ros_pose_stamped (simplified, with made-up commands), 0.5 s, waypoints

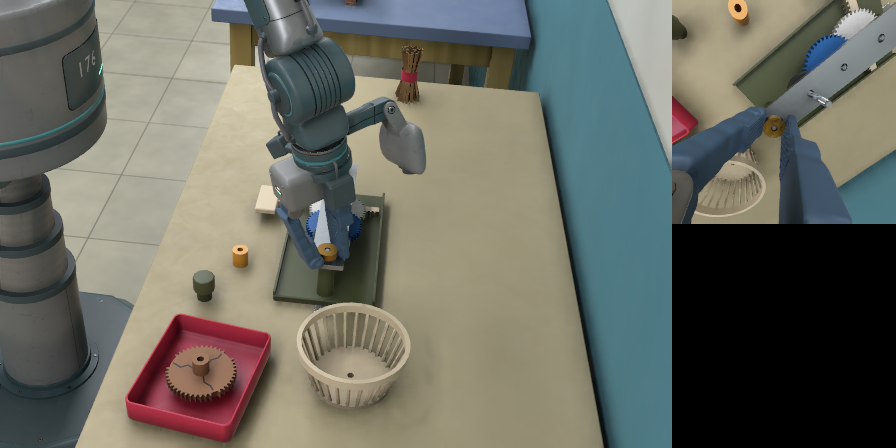R 585 -307 80, 15 11 -98, 78 59 19, 23. Camera 656 -1173 771, -7 80 -60, 99 12 5
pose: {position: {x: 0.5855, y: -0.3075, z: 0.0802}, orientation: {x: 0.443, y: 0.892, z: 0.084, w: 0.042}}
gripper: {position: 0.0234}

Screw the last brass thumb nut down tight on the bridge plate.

pose: {position: {x: 0.5882, y: -0.3132, z: 0.0782}, orientation: {x: 0.660, y: 0.745, z: 0.072, w: 0.064}}
gripper: {position: 0.0345}
